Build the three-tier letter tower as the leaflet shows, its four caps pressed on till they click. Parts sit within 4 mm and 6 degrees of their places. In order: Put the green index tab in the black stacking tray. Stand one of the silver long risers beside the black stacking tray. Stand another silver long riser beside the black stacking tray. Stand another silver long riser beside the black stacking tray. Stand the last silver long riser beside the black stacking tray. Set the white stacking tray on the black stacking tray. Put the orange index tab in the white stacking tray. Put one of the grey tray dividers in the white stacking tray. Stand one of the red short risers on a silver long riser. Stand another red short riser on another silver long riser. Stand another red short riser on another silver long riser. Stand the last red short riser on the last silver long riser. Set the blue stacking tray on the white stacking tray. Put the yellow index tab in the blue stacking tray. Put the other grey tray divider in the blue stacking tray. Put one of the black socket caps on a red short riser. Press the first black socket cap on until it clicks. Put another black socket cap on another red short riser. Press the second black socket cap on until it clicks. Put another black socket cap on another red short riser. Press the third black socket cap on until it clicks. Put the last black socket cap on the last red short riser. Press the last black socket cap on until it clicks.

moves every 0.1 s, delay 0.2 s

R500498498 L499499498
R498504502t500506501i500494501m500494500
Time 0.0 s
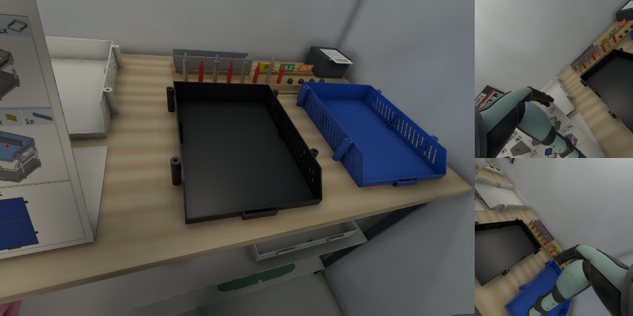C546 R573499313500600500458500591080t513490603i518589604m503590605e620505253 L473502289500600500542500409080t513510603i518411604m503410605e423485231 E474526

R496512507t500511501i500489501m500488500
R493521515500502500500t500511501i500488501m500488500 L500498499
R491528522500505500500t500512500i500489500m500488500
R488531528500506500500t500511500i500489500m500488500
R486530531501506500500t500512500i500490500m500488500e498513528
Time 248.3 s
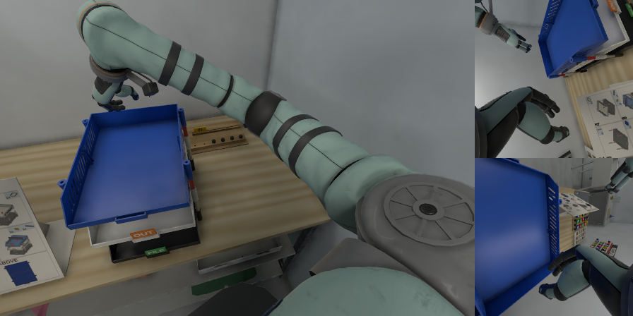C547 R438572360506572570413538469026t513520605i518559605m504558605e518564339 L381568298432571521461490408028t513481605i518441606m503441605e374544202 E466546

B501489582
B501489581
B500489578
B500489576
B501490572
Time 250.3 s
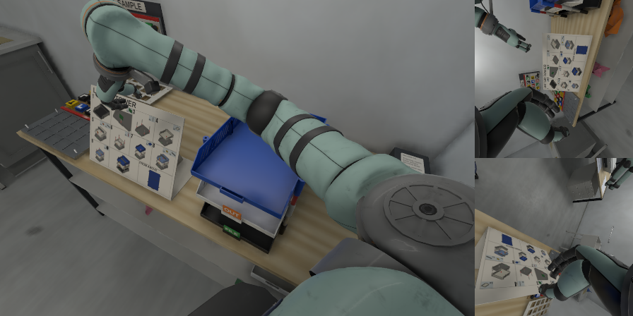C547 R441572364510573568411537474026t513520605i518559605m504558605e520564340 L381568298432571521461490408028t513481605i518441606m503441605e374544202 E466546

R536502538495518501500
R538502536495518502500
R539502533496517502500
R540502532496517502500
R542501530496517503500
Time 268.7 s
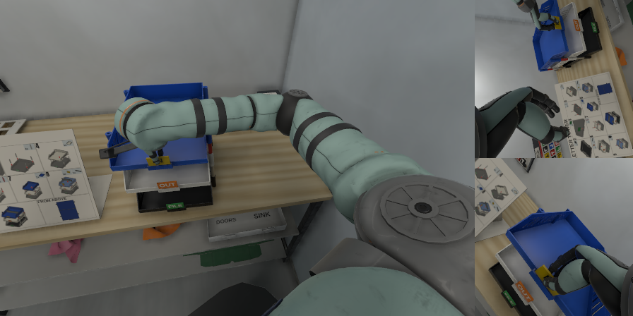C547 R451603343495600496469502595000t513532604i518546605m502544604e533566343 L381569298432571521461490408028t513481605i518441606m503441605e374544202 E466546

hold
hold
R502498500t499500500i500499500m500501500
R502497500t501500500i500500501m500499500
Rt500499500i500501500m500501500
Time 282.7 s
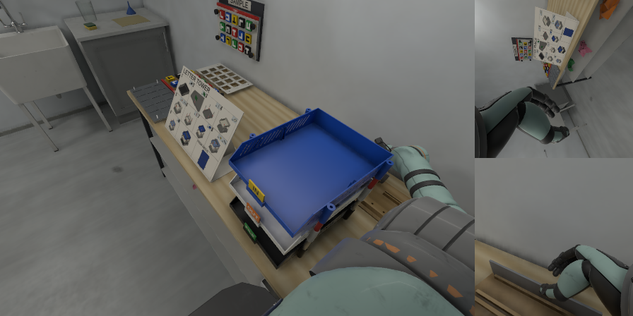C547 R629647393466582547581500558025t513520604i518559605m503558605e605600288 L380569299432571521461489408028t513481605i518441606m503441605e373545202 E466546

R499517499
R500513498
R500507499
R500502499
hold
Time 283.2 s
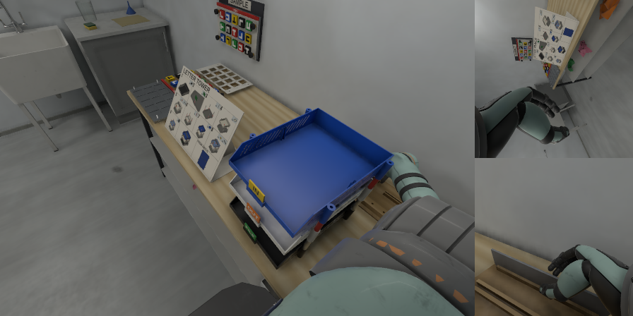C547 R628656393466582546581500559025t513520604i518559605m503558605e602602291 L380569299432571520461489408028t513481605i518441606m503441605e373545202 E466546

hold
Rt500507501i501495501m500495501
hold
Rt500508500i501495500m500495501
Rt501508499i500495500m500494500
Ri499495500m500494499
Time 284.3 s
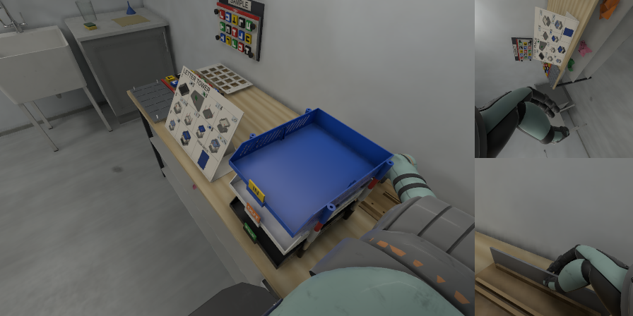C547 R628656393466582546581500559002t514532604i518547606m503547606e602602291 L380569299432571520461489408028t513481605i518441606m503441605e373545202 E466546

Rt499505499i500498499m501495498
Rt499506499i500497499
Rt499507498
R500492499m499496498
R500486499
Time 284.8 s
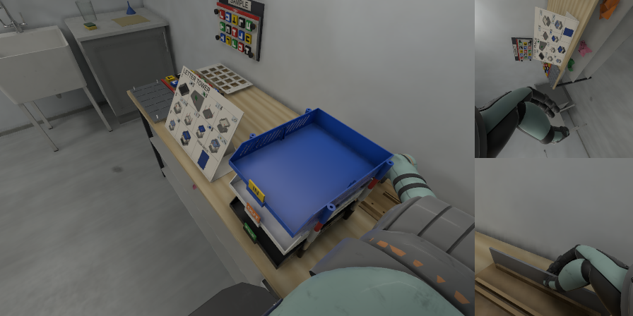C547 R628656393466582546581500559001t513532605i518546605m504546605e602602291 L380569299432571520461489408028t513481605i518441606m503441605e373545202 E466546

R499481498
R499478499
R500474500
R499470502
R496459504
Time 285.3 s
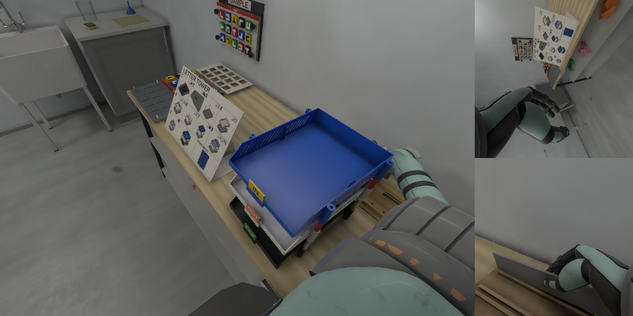C547 R628648393466582546581500559000t513533605i518546605m503545605e605600289 L380569299432571520461489408028t513481605i518441606m503441605e373545202 E466546

R494450505
R491446505
R487446504500499500500
R483447504500497500500
R479449503500495500500
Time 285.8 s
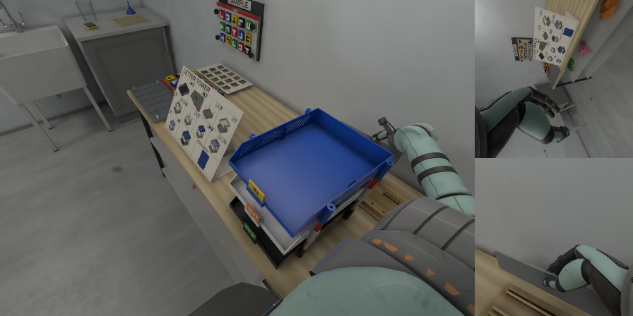C547 R625625396467582546581500559000t513533605i518546605m503545605e610592288 L380569299432571520461489408028t513481605i518441606m503441605e373545202 E466546

R475451502500493501500
R471454501500492501500
R467457500500492500500
R464460498500492500500
R460464497500491501500
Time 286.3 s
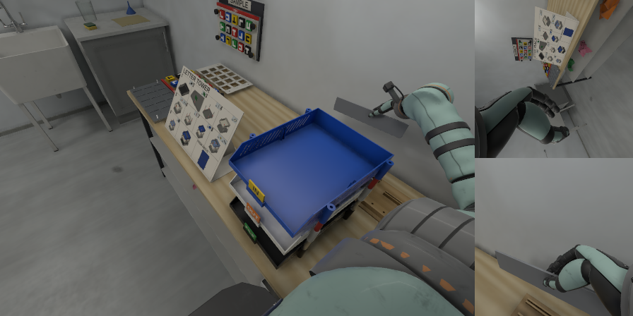C547 R611599398462582543574500567000t513533605i518546605m503545605e615582292 L380569299432571520461489408028t513481605i518441606m503441605e373545202 E466546

R457468496500491501500
R455471494500492500500
R454474493500492500500
R452478492500492501500
R451481491500492501500
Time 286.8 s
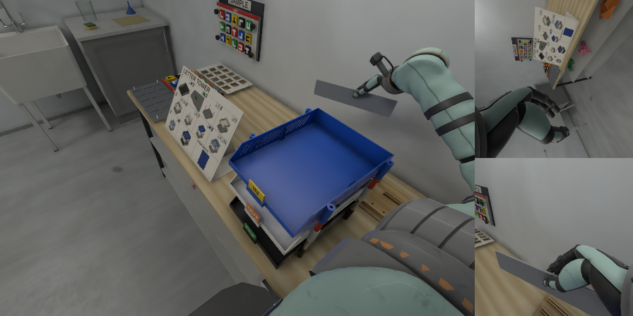C547 R589582396457582536563499577000t513533605i518546605m503545605e616573297 L380569299432571520461489408028t513481605i518441606m503441605e373545202 E466546

R450483491500491501500
R450485490500491501500
R450488489500492501500
R449489488500492501500
R449491488500492501500
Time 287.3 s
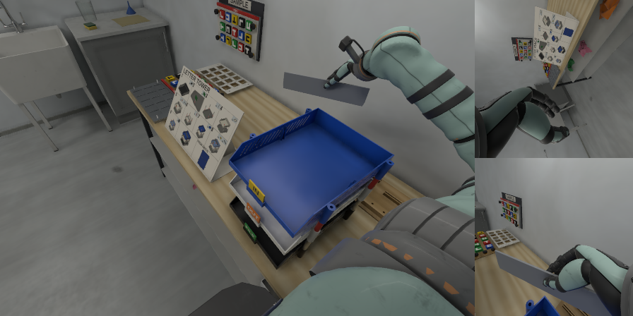C547 R561574391451582529551500586000t513533605i518546605m503545605e614564304 L380569299432571520461489408028t513481605i518441606m503441605e373545202 E466546

R450492487500491501500
R449493486500491501500
R449495486500492501500
R449496485500492501500e482461518
R451495484500492501500e479477521
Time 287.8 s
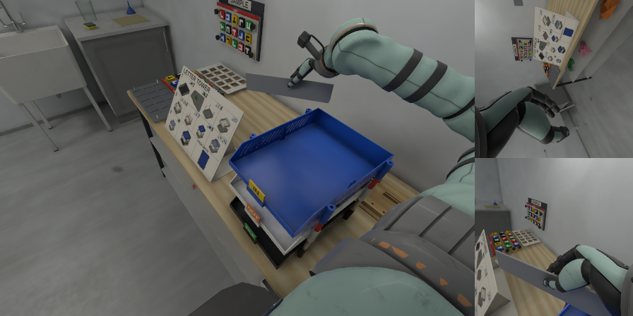C547 R533571385447582522538500593000t513533605i518546605m503545605e608548314 L380569299432571520461489408028t513481605i518441606m503441605e373545202 E466546

R453495483500492501500e477509527
R452495481500491501500
R452494478500492501500
R455492476500494501500
R465491477500496501500
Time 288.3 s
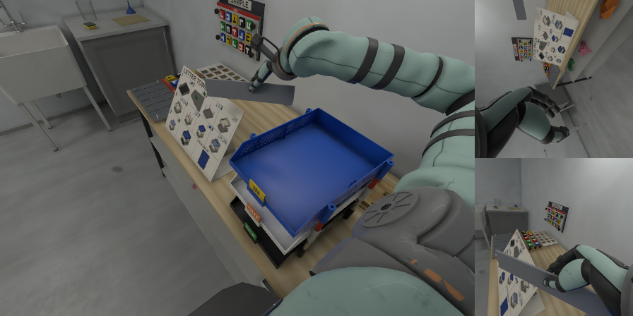C547 R504569374445582513523500597000t513533605i518546605m503545605e594550328 L380569299432571520461489408028t513481605i518441606m503441605e373545202 E466546

R478491480
R490493488
hold
R501499499
hold
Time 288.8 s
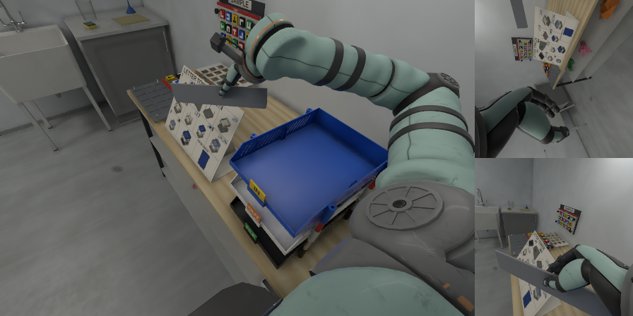C547 R494566366444582511520500598000t513533605i518546605m503545605e586552335 L381569299432571521461490408028t513481605i518441606m503441605e374545202 E466546

hold
hold
hold
R501499499
R501499499
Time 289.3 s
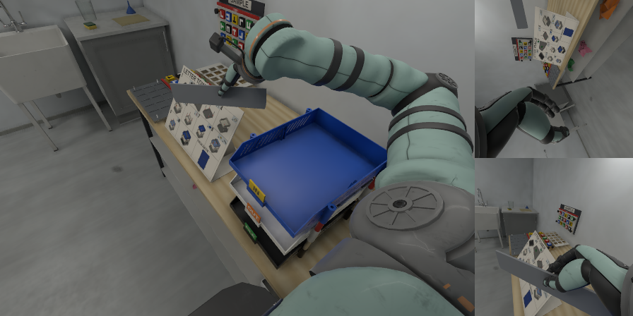C547 R494566366444582511520500598000t513533605i518546605m503545605e585552335 L380569299432571520461489408028t513481605i518441606m503441605e373545202 E466546

hold
hold
B500503498
B500513494
B501526489
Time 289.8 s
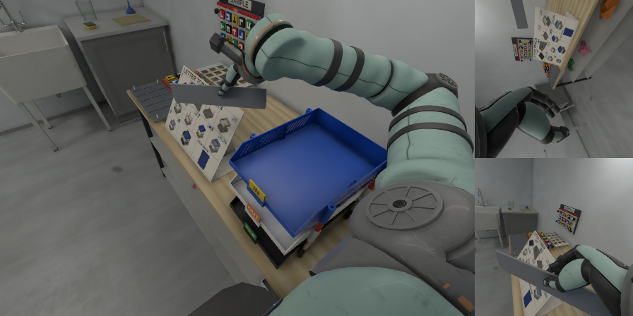C547 R493567366443582511520500598000t513533605i518546605m503545605e585552334 L380569299432571520461489408028t513481605i518441606m503441605e373545202 E466546

B501539483
B502549478
B502557475
B502561473
B503560473
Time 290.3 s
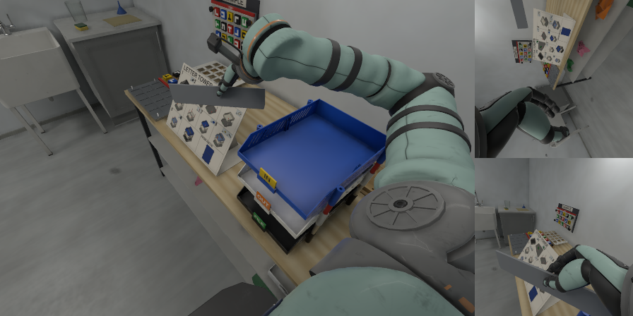C547 R493566366444582511520500598000t513533605i518546605m503545605e584552335 L379569298432571520461490408028t513481605i518441606m503441605e373545201 E466546

B503556475
B502549478
B501540482
B501528487
B500514493
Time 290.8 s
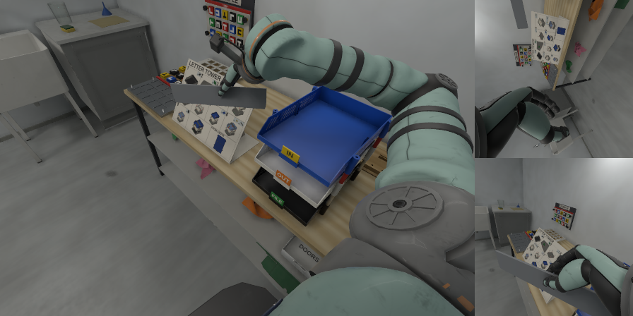C547 R494566367444582511520500598000t513533605i518546605m503545605e588552337 L381569299433571521461490408028t513481605i518441606m503441605e377545203 E466546

B501505493
B503504483
B506508467
B508513453
B510516442
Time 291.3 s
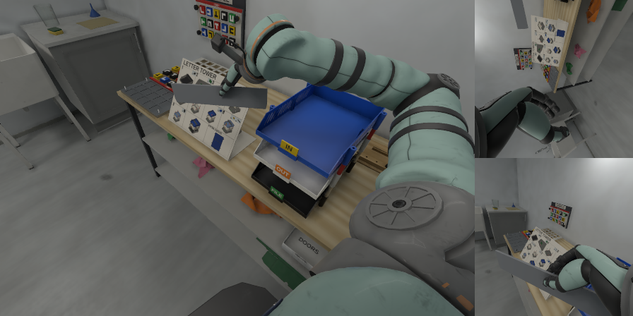C547 R493567366443582511520500598000t513533605i518546605m503545605e583552334 L380568299432570521461489408028t513481605i518441606m503441605e371545202 E466546

B512518435
B513519431
B513518431
B512517436
B510515445
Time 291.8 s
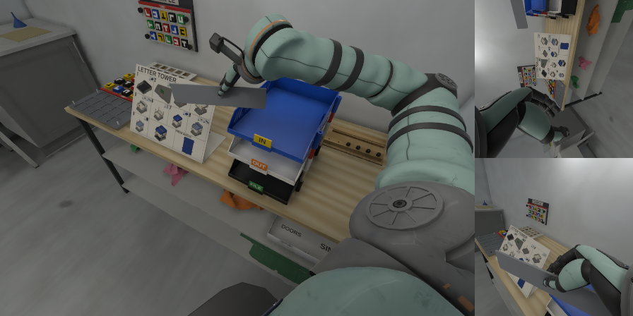C547 R494566367444582511520500598000t513533605i518546605m503545605e586552336 L380569299433571521461490408028t513481605i518441606m503441605e374545203 E466546

B507511457
B505508471
B503504487
B505496494
B514486490
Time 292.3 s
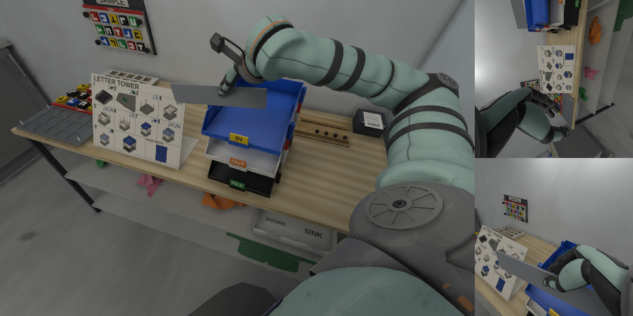C547 R494566366444582511520500598000t513533605i518546605m503545605e586552335 L381569298432571521461490408028t513481605i518441606m503441605e374544202 E466546

B525477483
B533469477
B539463472
B542460470
B541461470
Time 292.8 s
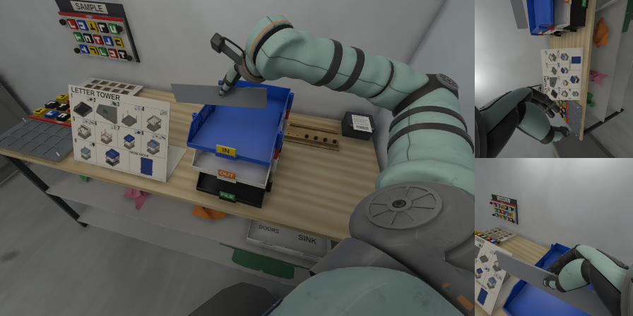C547 R494566367444582511520500598000t513533605i518546605m503545605e586552336 L381569300432571521461490408028t513481605i518441606m503441605e374545204 E466546

B537465473
B530471477
B521480484
B511490492
hold
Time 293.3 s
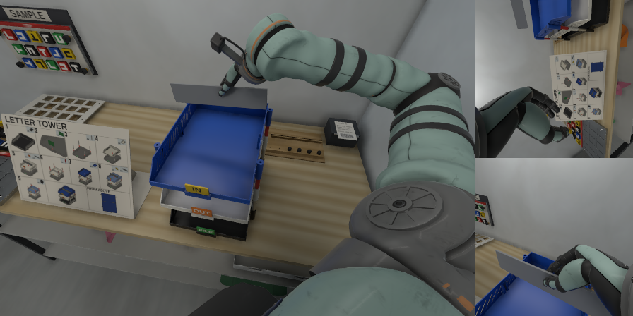C547 R494567365443582511520501598000t513533605i518546605m503545605e585551332 L381569297432571520461489408028t513481605i518441606m503441605e373544198 E466546

hold
hold
hold
hold
hold
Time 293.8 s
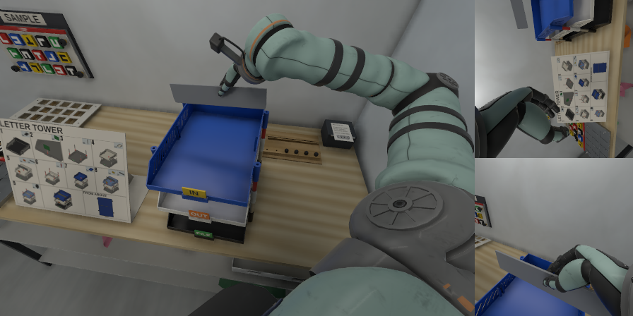C547 R494566366444582512520500598000t513533605i518546605m503545605e586552336 L381569299432571521461490408028t513481605i518441606m503441605e374545203 E466546

hold
hold
hold
R499506496501499501500
R498517497502498502500
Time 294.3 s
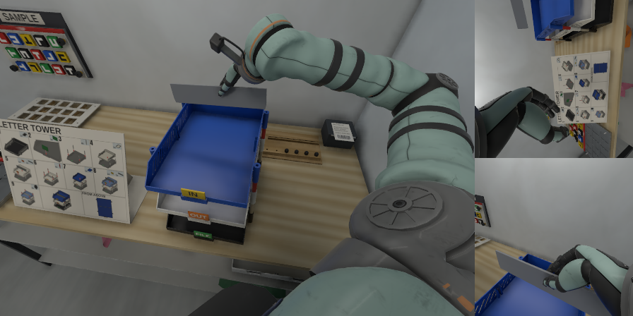C547 R494566366443582511520500598000t513533605i518546605m503545605e586552335 L380569298432571521461490408028t513481605i518441606m503441605e373545202 E466546

R497528498503497504500
R497533498504496505500
R498528497503496504500
R499519496502497503500
R499509497
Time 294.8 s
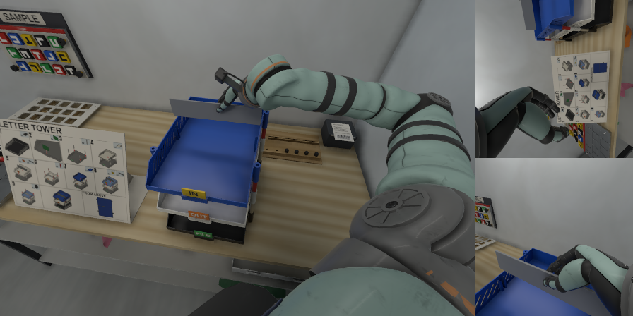C547 R492581365438577512514496599000t513533605i518546605m503545605e589562331 L380569299432571520461489408028t513481605i518441606m503441605e373545202 E466546

R500502498501500501500
R500499499
hold
hold
hold
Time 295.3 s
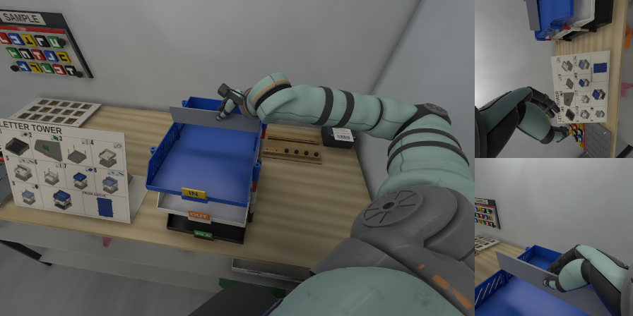C547 R491583365436576512513495599000t513533605i518546605m503545605e590565331 L380569299432571521461490408028t513481605i518441606m503441605e373545202 E466546

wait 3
R500500500500500501500
R500502501500500503500
R500503501500500504500
R500503500500500503500
R500504499501500502500
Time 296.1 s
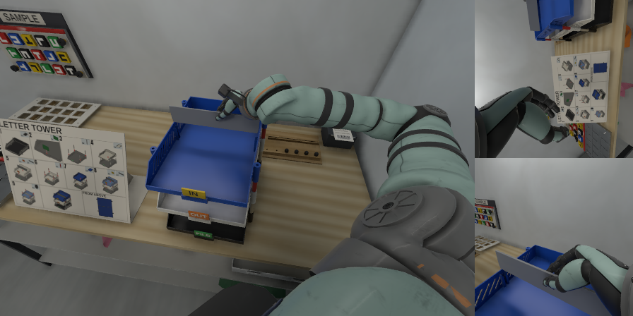C547 R491584366434574512513496599000t513533605i518546605m503545605e590566330 L380569299432571521461490408028t513481605i518441606m503441605e373545202 E466546

R500506498
R501506498500500501500
R501504499
R502503499
hold
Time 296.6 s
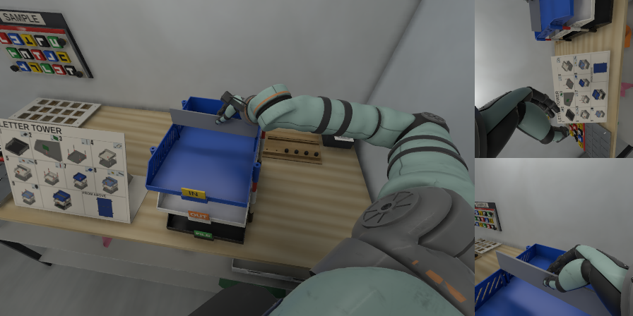C547 R491588366432572512513496599000t513533605i518546605m503545605e591569329 L380569299432571521461490408028t513481605i518441606m503441605e373545202 E466546

R501501499500500498500
R500503499500500497500
R500504499500500497500
R499505499499500498500
hold
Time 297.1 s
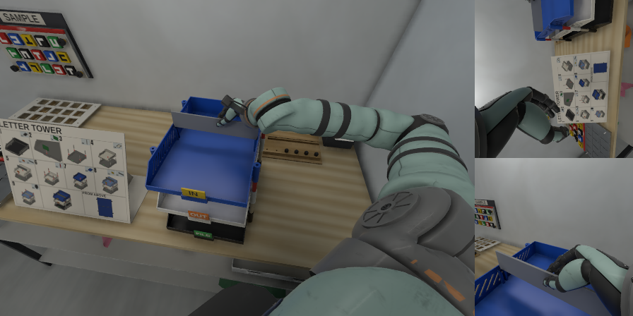C547 R491590366434574512513496599000t513533605i518546605m503545605e590570329 L380569299432571521461490408028t513481605i518441606m503441605e373545202 E466546

hold
hold
R501502498501500499500
R501506498
R501509498
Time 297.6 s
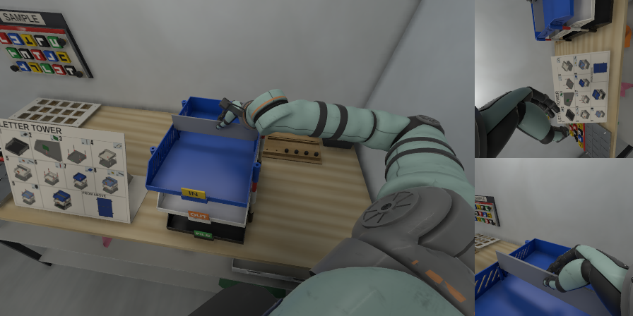C547 R491592366435575512513496599000t513533605i518546605m503545605e590571329 L380569299432571521461490408028t513481605i518441606m503441605e373545202 E466546

R501511499
R501512499
R500511499
R500508499
R501504499
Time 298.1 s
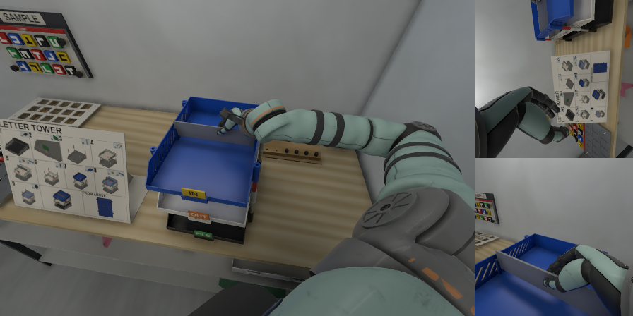C547 R491598365436576512513496599000t513533605i518546605m503545605e590575327 L380569299432571521461490408028t513481605i518441606m503441605e373545202 E466546

R501501499
hold
R500499499
hold
hold
R500498499t499500499i500499500m500501500
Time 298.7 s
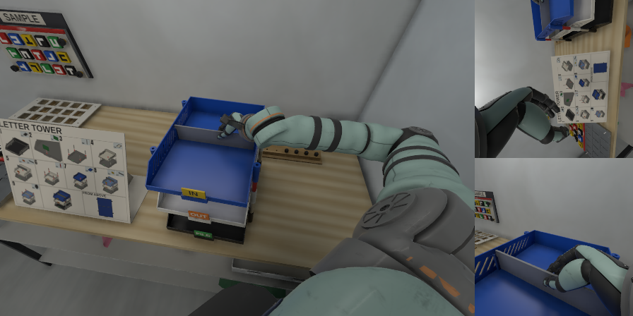C547 R491600366436576512513495599000t513533605i518546605m503545605e590576327 L380569299432571521461490408028t513481605i518441606m503441605e373545202 E466546

Rt499500500i500499500m500501500
R500497499t501500500i500501500
R501496499t500499500m500501500
R501496499t500499500i500502500m500502500
R501496498t500498500i500503500m500503500
R500495498t500495500i500506500m500505500
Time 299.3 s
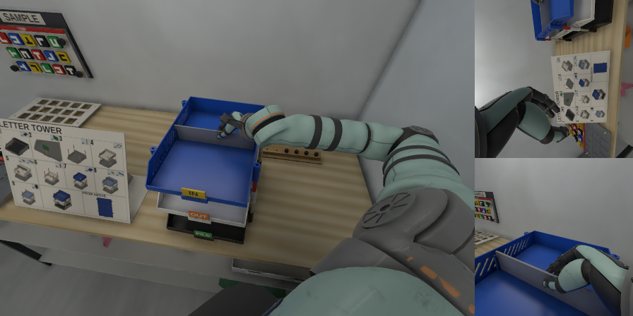C547 R491600366436576512513495599004t513531605i518547606m503547605e590575327 L380569299432571521461490408028t513481605i518441606m503441605e373545202 E466546

R500492499t500490500i500510500m500510500
R501484500t500487499i500512499m500513500
R502476502500500499500
R508469511499498496500i500505500m501505500
R516465523499496492500t500498500m501502500
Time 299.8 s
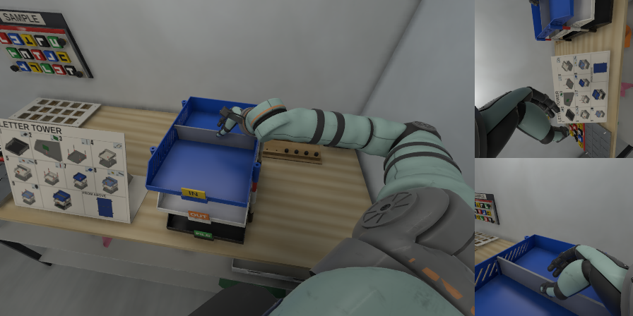C547 R491593366436576512513495599029t512518604i518560605m503560605e590572329 L380569299432571521461490408028t513481605i518441606m503441605e373545202 E466546

R524469531499495490500
R529475534499495490500
R533483536499495489500
R536491536499495489500
R537499534500494489500
